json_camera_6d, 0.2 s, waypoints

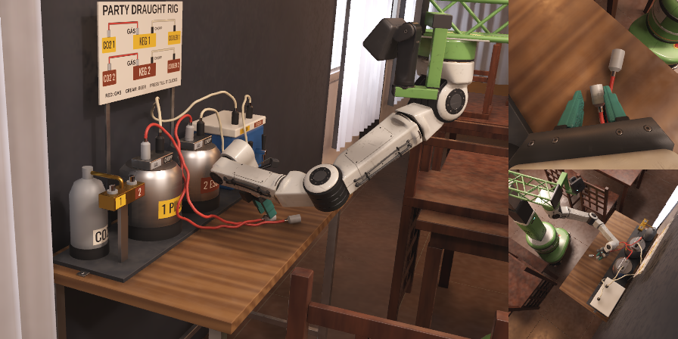R 39 126 1851, 38 74 55, 57 28 -77, 38. Camera 696, 6 -95 -29
{"arm": {"position": [0.039, 0.126, 1.851], "rotation": [0.727, -0.609, 0.319, 0.570, 0.275, -0.774], "gripper": 0.038}}

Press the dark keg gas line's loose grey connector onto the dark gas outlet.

{"arm": {"position": [0.054, 0.125, 1.860], "rotation": [0.732, -0.602, 0.321, 0.565, 0.272, -0.779], "gripper": 0.038}}
